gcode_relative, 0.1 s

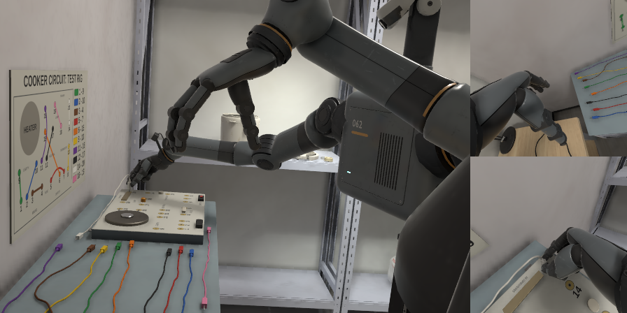R 487 -826 64, 64 21 -74, 14 -98 -15, 0, tips 16 36 123, 24 56 126, 6 45 63, -14 43 56. L 547 184 372, 0 0 -100, -100 0 0, 96, tips 17 13 122, 29 -106 123, 6 -107 125, -18 -107 121. Base. Camera 769 811 468, -37 -91 -17, -93 36 8

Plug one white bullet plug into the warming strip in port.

T1 G91 G1 X-0.3 Y0.0 Z-1.4
T1 M100 (thumb) -0.1 2.1 -1.0
T1 M100 (index) 0.0 -1.9 -1.9
